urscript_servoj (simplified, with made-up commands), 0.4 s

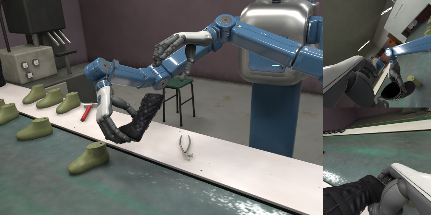R joints 56 32 -20 63 71 -90 26, 882 -329 166, -31 65 -70, 93 6 -36, 73, tips 20 22 176, 30 121 178, 5 111 178, -17 110 173, -39 112 155. L joints 81 12 -72 109 24 -70 48, 733 -236 368, 58 -20 -79, -55 62 -56, 97, tips 22 -7 177, 30 -126 178, 6 -126 178, -18 -127 173, -39 -130 154. Torso joints 289. Camera 1686 324 671, -78 -50 -38, -52 85 -6
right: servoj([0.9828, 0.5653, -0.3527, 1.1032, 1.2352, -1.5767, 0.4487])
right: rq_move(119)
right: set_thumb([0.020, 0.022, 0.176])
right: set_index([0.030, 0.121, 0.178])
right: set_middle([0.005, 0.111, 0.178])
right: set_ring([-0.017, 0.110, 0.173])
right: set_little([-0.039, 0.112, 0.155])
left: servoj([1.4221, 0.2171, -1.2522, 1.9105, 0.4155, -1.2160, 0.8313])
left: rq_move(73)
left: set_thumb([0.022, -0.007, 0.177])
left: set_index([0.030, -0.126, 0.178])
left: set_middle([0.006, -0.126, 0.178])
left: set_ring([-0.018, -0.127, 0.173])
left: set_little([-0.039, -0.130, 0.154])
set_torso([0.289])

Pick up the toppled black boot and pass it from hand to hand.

right: servoj([0.9329, 0.6052, -0.2889, 1.1490, 1.2980, -1.6459, 0.6540])
right: rq_move(147)
right: set_thumb([0.025, 0.057, 0.169])
right: set_index([0.029, 0.099, 0.176])
right: set_middle([0.006, 0.096, 0.175])
right: set_ring([-0.018, 0.110, 0.173])
left: servoj([1.3909, 0.1820, -1.3013, 1.8964, 0.3041, -1.0760, 0.8012])
left: set_index([0.030, -0.127, 0.177])
left: set_little([-0.039, -0.129, 0.154])
set_torso([0.291])
